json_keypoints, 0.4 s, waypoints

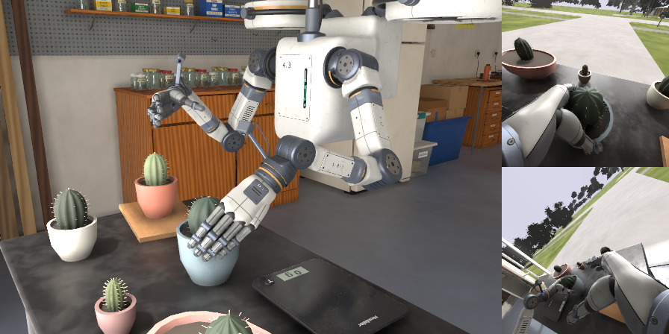R 423 -63 270, -3 97 -23, 100 2 -1, 96, tips 15 -12 123, 21 106 124, 4 106 125, -13 107 122, -28 104 102. L 543 268 88, 36 -53 -77, -82 -57 1, 96, tips 15 7 123, 21 -120 115, 4 -117 119, -13 -114 117, -28 -110 98. Camera 930 913 420, -58 -77 -26, -80 60 1
{"right": {"points": [426.5, -179.7, 296.7, 365.5, -64.2, 270.4, 481.4, -61.4, 269.0], "thumb": [14.9, -12.0, 123.1], "index": [21.1, 105.6, 124.2], "middle": [3.9, 106.3, 125.3], "ring": [-12.6, 106.7, 121.6], "little": [-28.2, 104.3, 102.2]}, "left": {"points": [500.5, 330.6, 181.0, 495.6, 234.5, 88.9, 590.8, 300.7, 87.7], "thumb": [15.4, 7.2, 122.6], "index": [20.9, -119.7, 114.7], "middle": [3.5, -116.7, 118.8], "ring": [-12.9, -114.1, 116.9], "little": [-28.2, -110.0, 98.4]}}

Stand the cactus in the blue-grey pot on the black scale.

{"right": {"points": [426.8, -179.6, 296.6, 365.7, -64.1, 270.2, 481.6, -61.3, 268.8]}, "left": {"points": [501.4, 330.3, 188.0, 497.2, 234.6, 95.7, 591.0, 299.9, 94.6], "thumb": [15.4, -27.8, 124.6], "index": [20.9, -99.7, 121.7], "middle": [4.6, -102.1, 121.7], "ring": [-11.9, -107.1, 118.9], "little": [-28.5, -111.7, 97.5]}}
